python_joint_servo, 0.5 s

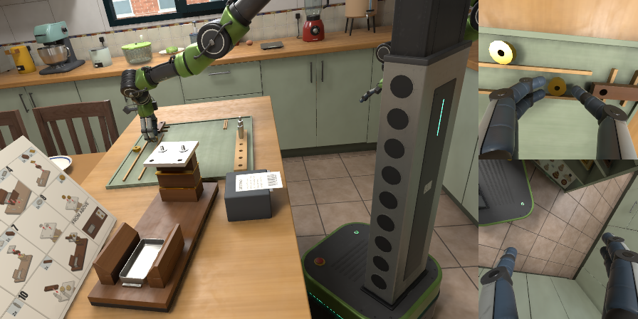R joints 3 -53 126 0 -88 0, 152 -223 856, 42 -2 -91, 91 -4 42, 126, tips 0 -75 146, 12 74 147, -12 74 147. L joints 39 44 31 41 -72 90, 612 559 893, -1 0 -100, 77 -64 0, 39, tips 0 29 145, 12 -27 146, -12 -27 147. Torso joints 737. Base. Camera -565 978 1386, 73 -50 -47, -61 -78 -11
right.servo_j([0.047, -0.921, 2.200, 0.001, -1.544, 0.002])
right.gripper.move(0.126)
right.move_thumb(0.000, -0.075, 0.146)
right.move_index(0.012, 0.074, 0.147)
right.move_middle(-0.012, 0.074, 0.147)
left.servo_j([0.675, 0.776, 0.547, 0.722, -1.255, 1.564])
left.gripper.move(0.039)
left.move_thumb(0.000, 0.029, 0.145)
left.move_index(0.012, -0.027, 0.146)
left.move_middle(-0.012, -0.027, 0.147)
torso.move(0.737)
base.move(0.000, 0.000, 0.000)

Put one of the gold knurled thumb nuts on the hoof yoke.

right.servo_j([0.044, -0.921, 2.200, 0.001, -1.544, 0.005])
left.servo_j([0.676, 0.796, 0.488, 0.731, -1.229, 1.532])
left.move_thumb(0.000, 0.029, 0.146)
